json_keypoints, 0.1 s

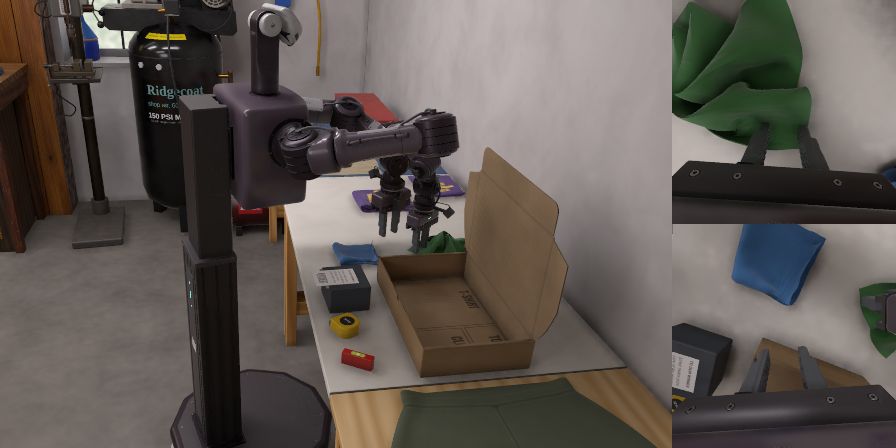R 379 -126 142, 0 1 -100, 98 22 0, 34. L 552 -42 16, 0 0 -100, -93 -38 0, 34. Base. Camera -444 -1452 902, 40 81 -43, 90 -43 4
{"right": {"points": [378.9, -127.0, 261.9, 352.4, -132.3, 141.9, 405.4, -120.3, 141.9]}, "left": {"points": [552.2, -42.6, 135.6, 527.2, -52.6, 15.6, 577.3, -32.1, 15.6]}, "base": [0.0, 0.0, 0.000]}

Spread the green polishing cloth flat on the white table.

{"right": {"points": [378.8, -127.0, 262.0, 352.3, -132.3, 141.9, 405.4, -120.4, 142.0]}, "left": {"points": [552.0, -42.9, 132.9, 527.2, -53.0, 12.9, 577.2, -32.4, 13.0]}, "base": [0.1, -0.1, 0.000]}
